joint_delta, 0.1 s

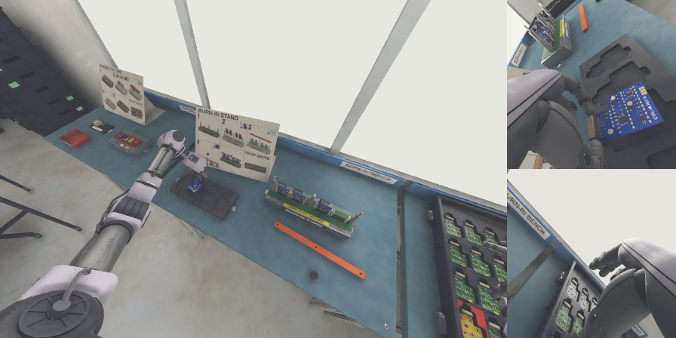R joints 24 34 110 24 -77 0, 594 -448 250, 30 -21 -93, 95 12 28, 96, tips 15 -12 123, 26 105 124, 5 106 125, -16 106 122, -40 102 103. L joints 29 43 64 76 -100 -89, 478 507 49, 1 -2 -100, -21 98 -2, 18, tips 15 -23 109, 23 -69 110, 5 -43 70, -11 -41 62, -27 -38 56. Torso joints 489. Base. Camera 223 40 744, 51 32 -80, 53 -85 0

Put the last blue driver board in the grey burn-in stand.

R500501500500500500500 L433534634564557561485t501490497i499510496m500499499r500499499l500499499 B500500500
